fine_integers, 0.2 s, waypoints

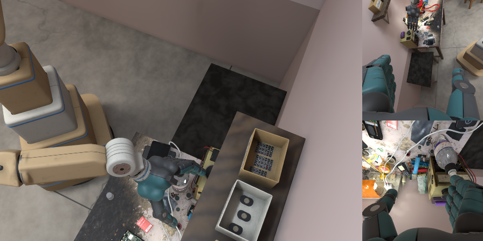R 467 -727 241, 46 -34 -82, 63 77 4, 139, tips 0 -84 181, 43 81 183, 14 81 183, -14 81 183, -43 81 183. L 634 -54 569, -10 -67 -73, -74 54 -40, 156, tips 0 97 180, 43 -93 183, 14 -93 183, -14 -93 183, -43 -93 183. Camera 394 -917 1188, 15 40 -90, 94 -34 1
46722,-72664,24111,8676,23919,-2260,13904,0,-8360,18056,4273,8124,18290,1424,8123,18291,-1425,8123,18291,-4273,8123,18290,63360,-5385,56862,10163,-24101,8776,15640,0,9661,18023,4273,-9340,18342,1424,-9340,18342,-1424,-9340,18342,-4273,-9340,18342

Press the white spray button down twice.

46496,-72932,23070,8595,24017,-2726,13867,0,-8421,18038,4273,8087,18394,1424,8026,18349,-1424,8026,18349,-4273,8026,18349,63512,-5566,56775,10178,-24094,8742,15640,0,9661,18023,4273,-9340,18342,1424,-9340,18342,-1424,-9340,18342,-4273,-9340,18342
